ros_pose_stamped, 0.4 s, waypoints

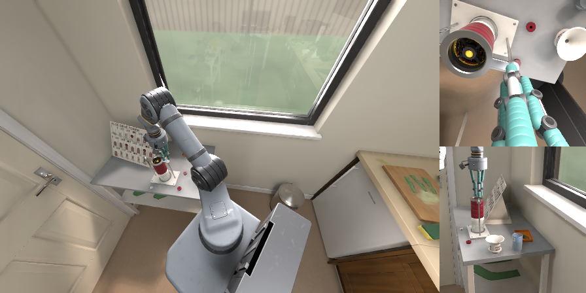R 586 -140 268, 0 0 -100, -3 -100 0, 17. Base. Camera -13 106 989, 40 -53 -75, -80 -60 0
pose: {position: {x: 0.5859, y: -0.1404, z: 0.2679}, orientation: {x: -1.000, y: 0.017, z: -0.002, w: 0.001}}
gripper: {position: 0.0170}
base: {forward: 0.0000, left: 0.0000, turn_left: 0.000}

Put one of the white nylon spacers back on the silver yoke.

pose: {position: {x: 0.5859, y: -0.1404, z: 0.2439}, orientation: {x: -1.000, y: 0.017, z: -0.001, w: 0.001}}
gripper: {position: 0.0127}
